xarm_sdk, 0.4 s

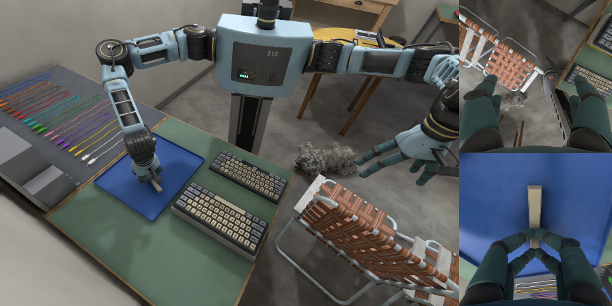R 445 -349 35, -17 -19 -97, 76 -65 0, 0, tips 18 -7 130, 19 6 131, -19 4 130, -19 -6 130. L 497 340 298, 0 0 -100, 0 -100 0, 112, tips 19 66 131, 19 -66 131, -19 -66 131, -19 66 131. Base. Camera 834 -35 688, -64 -4 -77, -13 99 6
right.set_servo_cartesian([444.9, -349.4, 35.4, -179.8, 14.9, 49.7])
right.set_gripper_position(0)
right.move_thumb(18.5, -7.5, 130.4)
right.move_index(18.6, 5.9, 131.3)
right.move_middle(-18.6, 4.4, 130.4)
right.move_ring(-18.6, -5.8, 130.2)
left.set_servo_cartesian([497.1, 339.5, 297.9, 180.0, 0.2, 0.0])
left.set_gripper_position(850)
left.move_thumb(18.6, 66.1, 131.0)
left.move_index(18.6, -66.1, 131.0)
left.move_middle(-18.6, -66.1, 131.0)
left.move_ring(-18.6, 66.1, 131.0)
base.move(0.0, 0.0, 0.0)

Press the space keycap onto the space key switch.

right.set_servo_cartesian([391.2, -289.7, 59.5, -179.8, 14.8, 53.2])
right.move_thumb(18.5, 0.5, 126.9)
right.move_index(18.6, -7.7, 124.3)
right.move_middle(-18.6, -6.5, 124.4)
right.move_ring(-18.6, 4.7, 124.7)
left.set_servo_cartesian([496.4, 339.5, 298.3, 180.0, 0.2, 0.0])
